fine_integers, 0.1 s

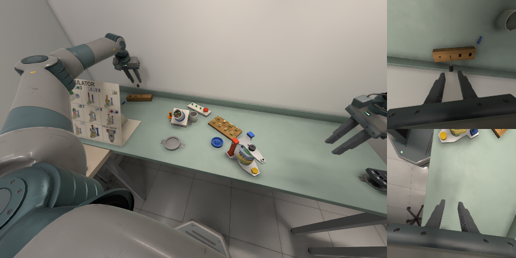R 602 -315 172, 0 1 -100, 97 26 0, 38. L 711 735 153, 35 20 -92, -50 86 0, 37. Base. Head 25 47. Camera 128 36 563, 62 29 -73, 43 -90 0
60205,-31494,17179,-19140,-24900,-90,3809,71091,73491,15312,-7146,26455,1483,3711,0,0,0,4416,8170

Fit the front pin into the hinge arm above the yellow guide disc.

60177,-31536,17173,-19132,-24887,-116,3809,71189,73757,14883,-7253,26366,1501,3711,2,-5,-4,4412,8169
